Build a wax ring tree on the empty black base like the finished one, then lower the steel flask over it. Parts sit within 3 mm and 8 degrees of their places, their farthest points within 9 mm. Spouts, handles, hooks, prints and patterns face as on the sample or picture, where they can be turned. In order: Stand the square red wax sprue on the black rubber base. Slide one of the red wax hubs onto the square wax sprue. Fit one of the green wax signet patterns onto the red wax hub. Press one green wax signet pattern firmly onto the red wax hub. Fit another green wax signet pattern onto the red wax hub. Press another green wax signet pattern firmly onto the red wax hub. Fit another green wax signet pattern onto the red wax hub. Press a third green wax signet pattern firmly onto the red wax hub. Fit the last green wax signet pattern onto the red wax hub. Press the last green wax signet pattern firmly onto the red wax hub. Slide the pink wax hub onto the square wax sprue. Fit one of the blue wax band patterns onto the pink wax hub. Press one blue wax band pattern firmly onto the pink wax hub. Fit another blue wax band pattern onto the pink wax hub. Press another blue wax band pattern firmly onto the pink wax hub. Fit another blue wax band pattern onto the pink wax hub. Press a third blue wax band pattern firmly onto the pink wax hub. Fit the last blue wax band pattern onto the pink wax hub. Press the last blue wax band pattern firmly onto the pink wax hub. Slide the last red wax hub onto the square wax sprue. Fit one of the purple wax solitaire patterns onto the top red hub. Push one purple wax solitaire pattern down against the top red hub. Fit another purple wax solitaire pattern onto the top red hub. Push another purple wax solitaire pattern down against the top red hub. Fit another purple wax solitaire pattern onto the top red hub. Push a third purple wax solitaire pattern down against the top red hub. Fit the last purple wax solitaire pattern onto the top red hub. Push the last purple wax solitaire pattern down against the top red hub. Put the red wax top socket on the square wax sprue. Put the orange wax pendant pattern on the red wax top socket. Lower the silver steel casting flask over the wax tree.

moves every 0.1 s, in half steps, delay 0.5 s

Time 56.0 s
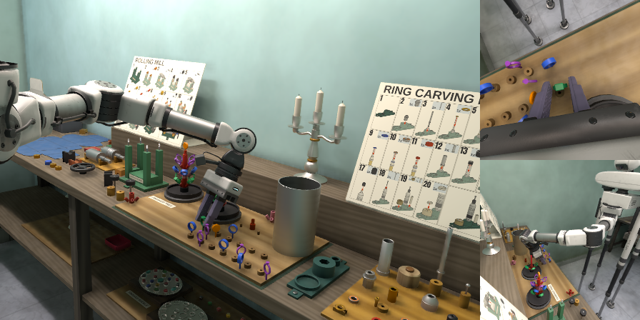C515 R485608487461588473443500582029e420535501

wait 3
R501482501503496500500
R504468504507490501500
R512466511517474502500
R519478515528458505500
R522486521534450505500
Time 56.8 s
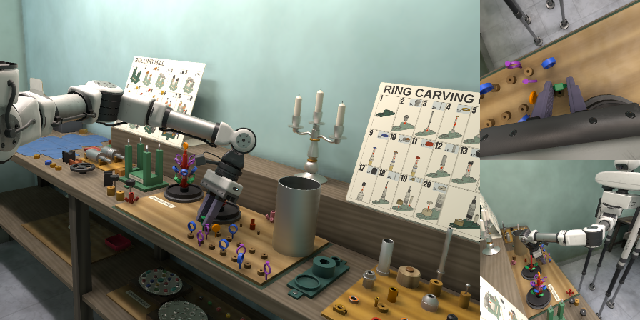C515 R485608487461588473443500582023e420535501

R522490521535448503500
R520490522534446502500
R522490521533446501500
R522490521531446499500
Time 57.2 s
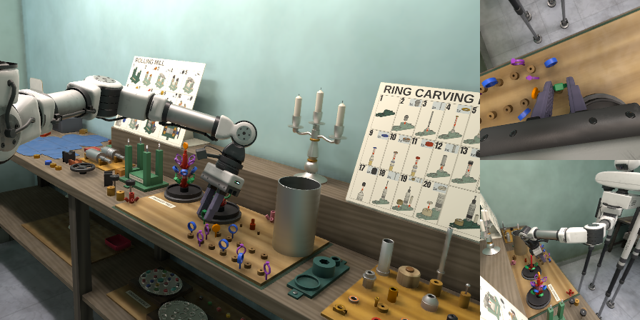C515 R486603488463589475436495577023e419531501

R522490521531446496500
R522492521530444495500
R522490521530444495500
R522490521528444494500
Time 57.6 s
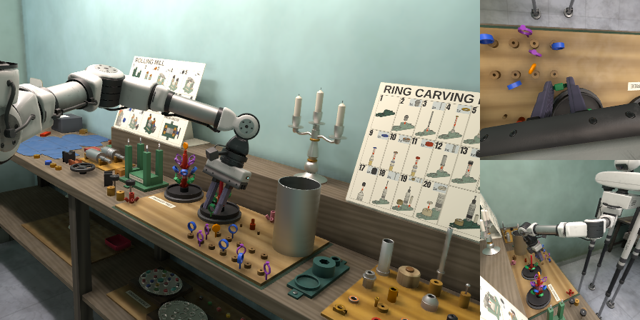C515 R490600493468593485413478545023e421525500

R523490522527444492500
R522492521525442491500
R522490521527442489500
R520492522525444488500e506486494
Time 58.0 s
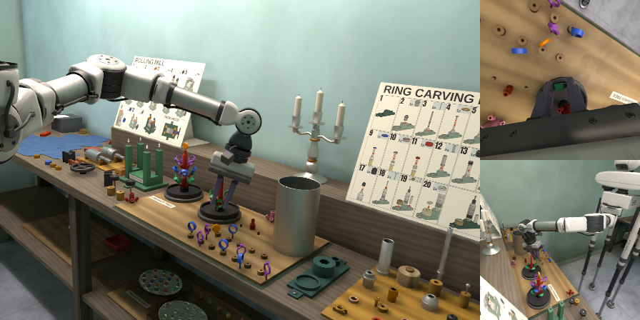C515 R495598497474596494403474503023e422519499

R518494522524446487500e504488496
R509502520517460488500e497496500
R499510518510476493500e496500502
hold
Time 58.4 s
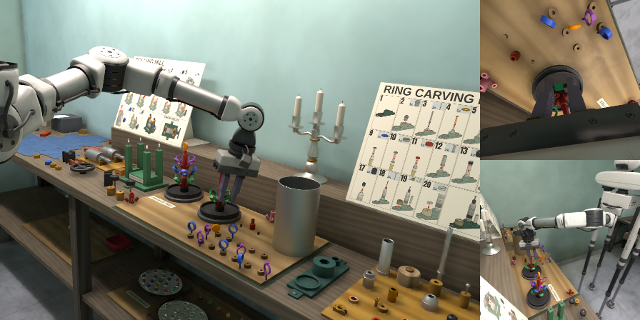C515 R500596501480598503410483460023e424515497

hold
R500500500
hold
hold
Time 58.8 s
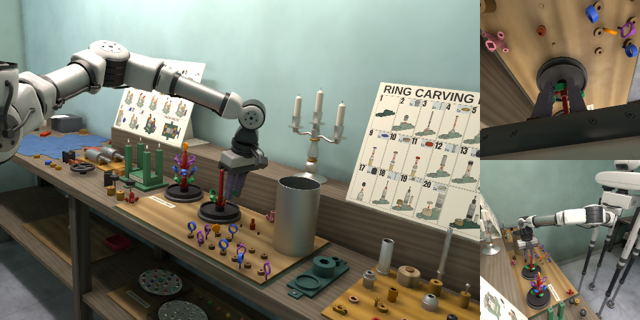C515 R503595506485598513430499428023e425512496

R499502501501500501500
R496504502
R496506502
R496506504
R496506504
R496506504
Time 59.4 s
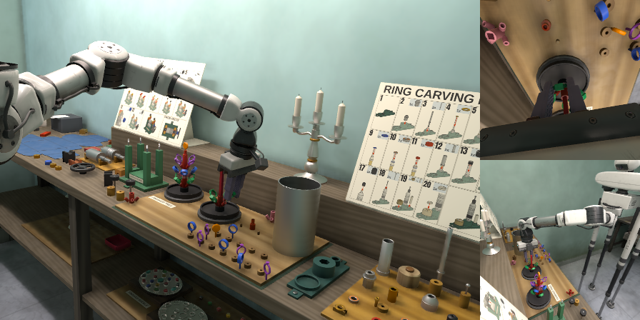C515 R503597507486598513433501426023e424512496

R497506503
R497506503
hold
hold
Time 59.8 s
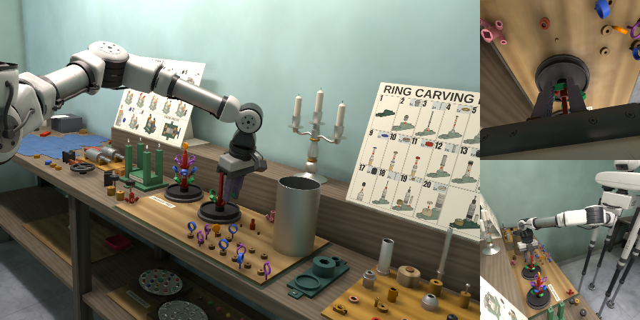C515 R502598508485598514433501426023e424513496

hold
R500500500500500500506
hold
hold
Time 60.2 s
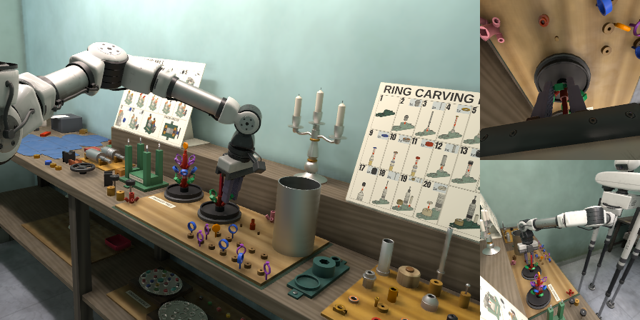C515 R501599508485598514433501426023e424513497

hold
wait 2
R504496496
R514488488500498503500
R522480485
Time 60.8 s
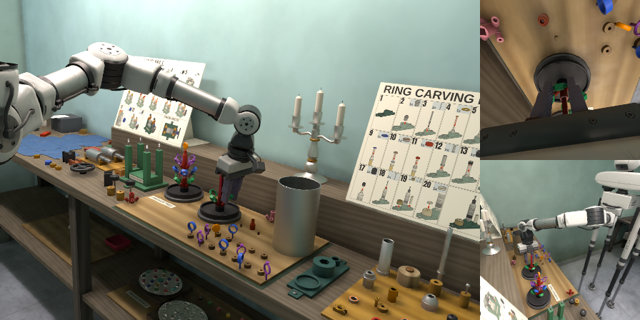C515 R501599508485598514433501426029e423513497

R525480488502498504500
R524486501
R522496515
R513504521
R503508514
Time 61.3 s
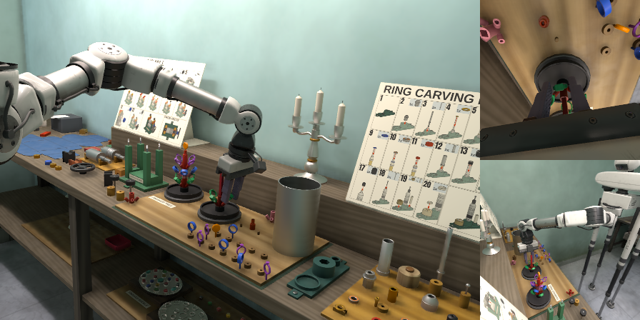C515 R502598508485598514434500425029e425513496

R496508507
R493510504
R493508504
hold
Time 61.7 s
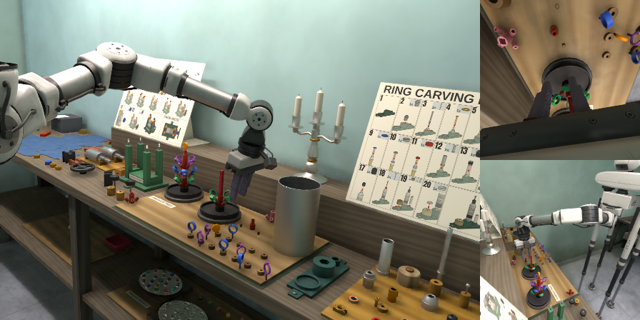C515 R507595507483597514434499425029e430513494

R500500500
R503496497
R506494497
hold
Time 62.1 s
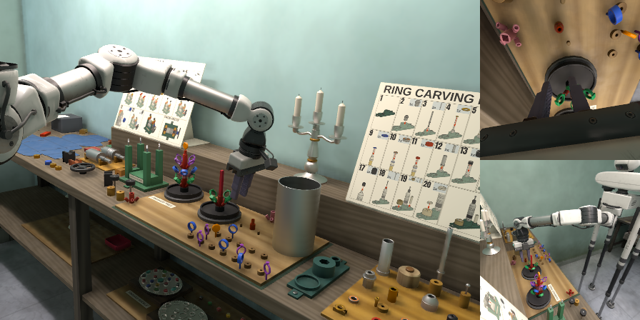C515 R507597509483597514434499425029e430514495

hold
R501498499
hold
hold
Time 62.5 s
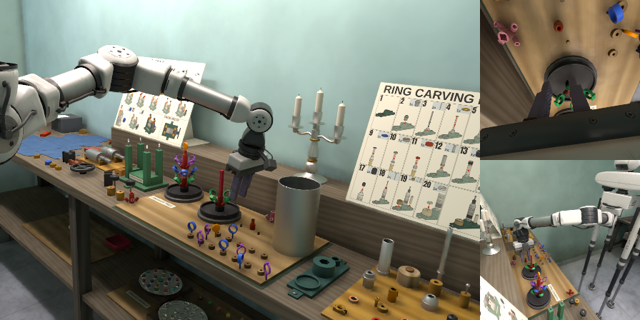C515 R507597509483597514434499425029e430514495

R500494500497514500500
R503488500496530502495
R504488501496546502500
R506496500494558503500
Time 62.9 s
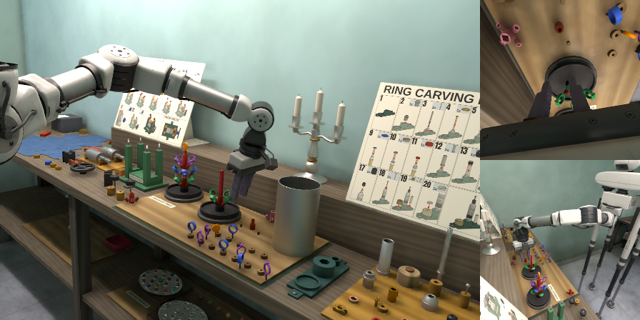C515 R507596509483597514434499425029e431514494

R506502500493564504500
R507502498493566504500
R507500501494566506500
R506502500496566504500
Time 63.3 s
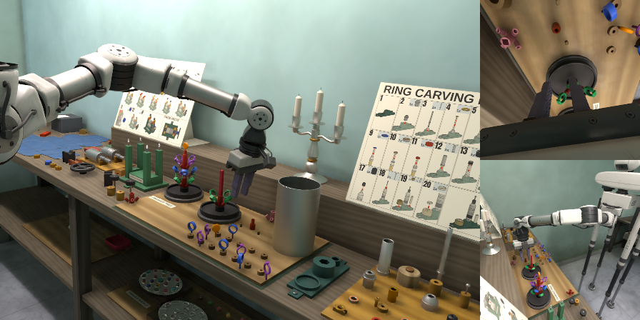C515 R508595509484598515427498432029e430514495

R507502498496566504500
R506502500497564506500
R507502501497564506500
R506502500497566506500
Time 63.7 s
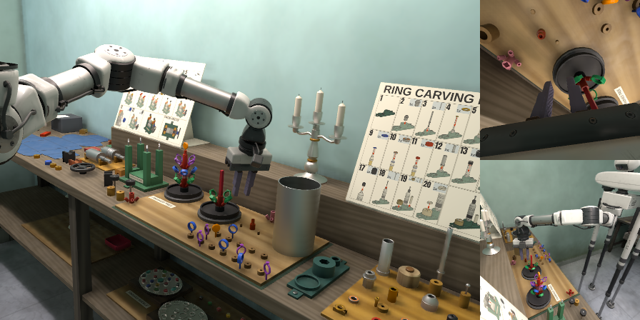C515 R509594509488598516405494469024e428514495

R506500500499566507500
R507500498499566507500
R508502500500566508500
R507502501502566507500
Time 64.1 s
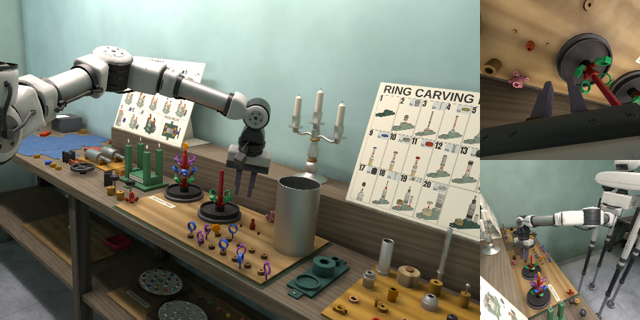C515 R510594509493598519402490516024e427515496

R507502501502564507500
R506500500502564507500
R506500500503566508500
R506502500504566507500
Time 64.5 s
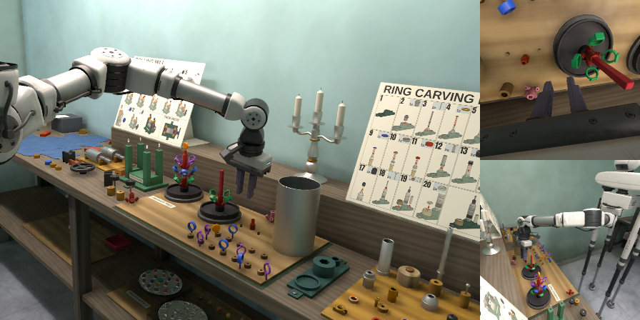C515 R512595509497598520420486559024e425516497

R507502498504564507500
R508502500506564508500
R508500500507564510500
R506502500507564510500
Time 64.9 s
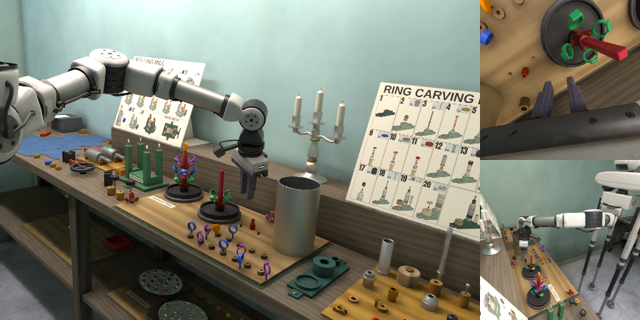C515 R513595509501598521456481588024e424516497

R506502500507566510500
R507502501507566510500
R507500501509564511500
R506500500510564510500
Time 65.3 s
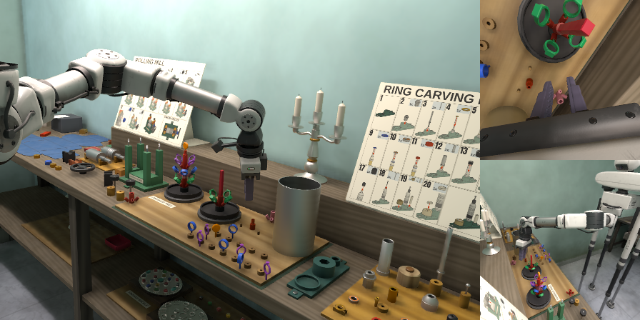C515 R515595509506597523502477597024e423517498

R506502500512564511500
R507502501512564511500
R508502500512564511500
R507500498512562511500
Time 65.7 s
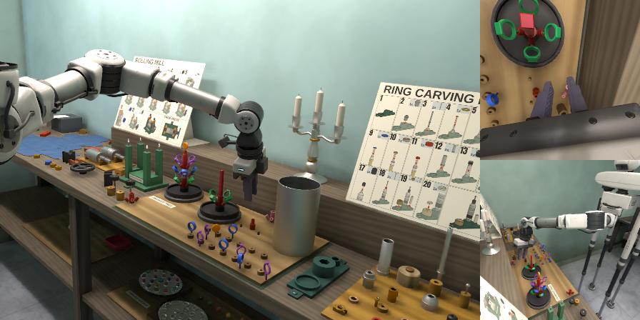C515 R516596509511596524547473584024e422517498

R507500498514562511500
R511502500514564511500
R514504500516564512500
R517504500516562512500
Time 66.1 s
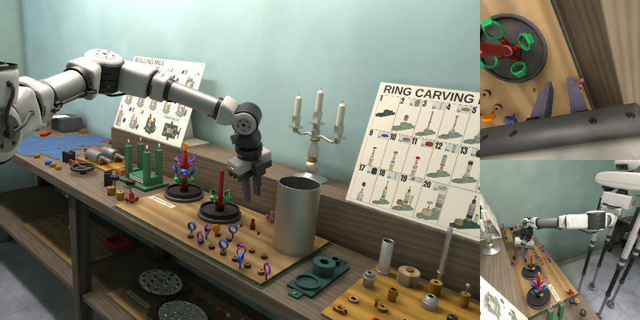C515 R517596509515595526581473552024e421517498

R521506498516562512500
R527508498517562514500
R538512498517560514500
R545514499519558512500
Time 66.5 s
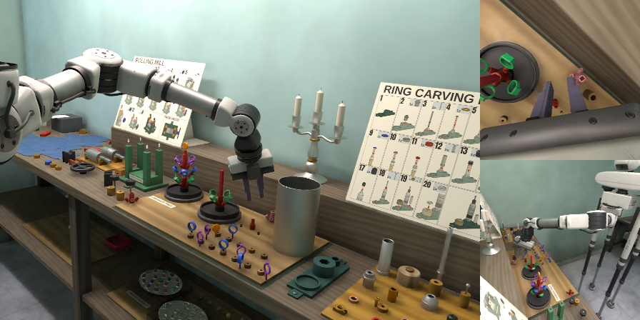C515 R519596509520594527597477509024e420517499

R541512498516546510500
R531508499510532507500
R516504501504516504500
R506502500501506501500
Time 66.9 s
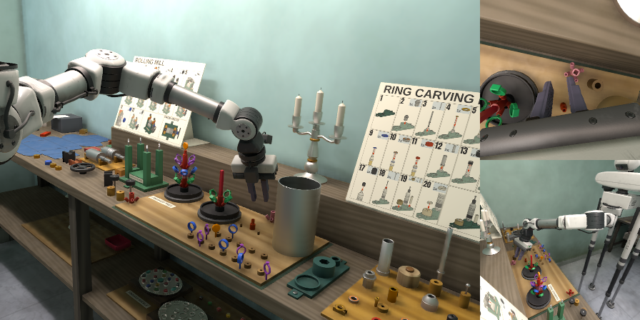C515 R523597508524593529592488463024e423517498

hold
hold
R500514500
R500528500
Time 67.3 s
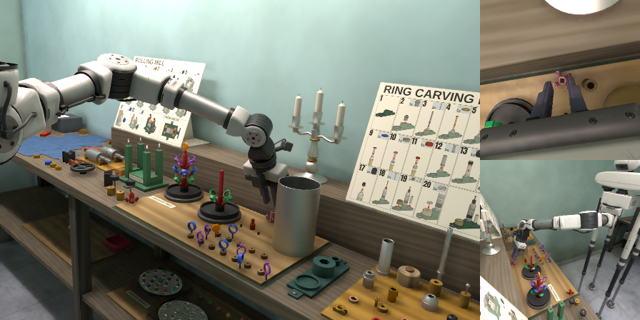C515 R532600508527592530575499434024e429519496

R500536500
R499532501
R497520500
hold
R501500499
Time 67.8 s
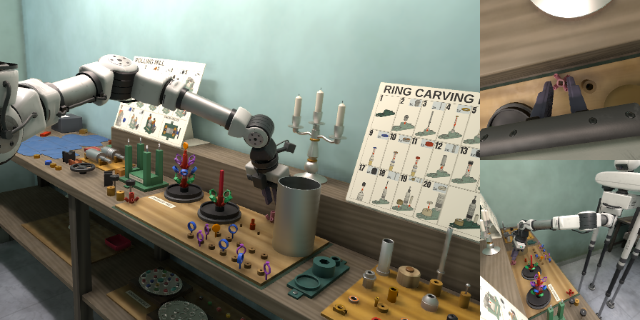C515 R532601508527591530573500432024e430520496

R500500500500500500487
R500500500
hold
hold
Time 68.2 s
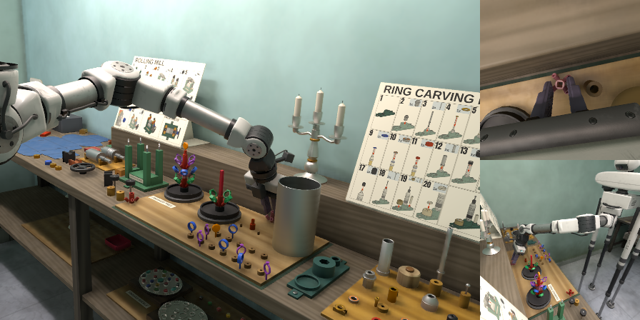C515 R532607508527592530574500432024e431523496

hold
hold
R500482500501500499497
R497464500500500500497
R484448502500496500497
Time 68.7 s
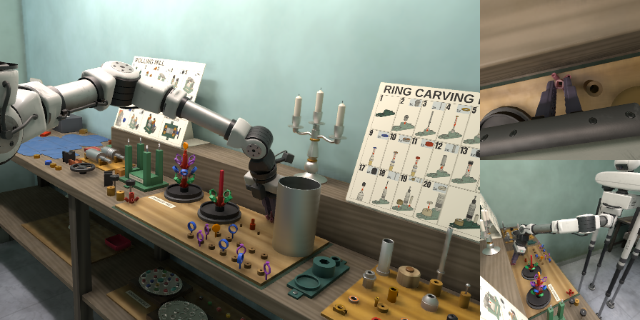C515 R532607508527591530574500432014e431523496

R469440504500490500497
R448434506500486500506
R431430509500480500500
R420430509500478500500e432452504
R420430509500478503500e428474509
